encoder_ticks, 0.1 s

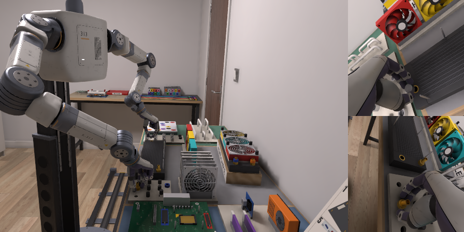R joints 51 45 -94 87 98 -32 -60, 439 -143 827, 0 0 -100, 9 100 0, 22, tips 15 28 124, 23 66 125, 6 63 125, -10 41 65, -22 40 59. L joints 12 76 -88 129 -21 -70 123, 245 336 865, 0 0 -100, -91 -42 0, 12, tips 15 -31 124, 24 -58 125, 6 -58 126, -10 -43 56, -22 -42 51. Torso joints 862. Base. Camera 888 -906 1299, -37 90 -22, 92 39 3
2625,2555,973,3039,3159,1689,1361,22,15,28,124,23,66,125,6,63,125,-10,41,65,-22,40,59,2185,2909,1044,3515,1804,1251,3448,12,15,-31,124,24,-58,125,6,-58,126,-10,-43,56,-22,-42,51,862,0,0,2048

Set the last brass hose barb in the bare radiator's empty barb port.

2625,2554,973,3039,3157,1689,1362,14,15,31,124,23,62,125,6,58,125,-10,41,65,-21,40,60,2185,2909,1045,3515,1805,1251,3447,0,16,-47,119,22,-51,123,6,-49,122,-10,-43,56,-21,-42,51,861,0,0,2048
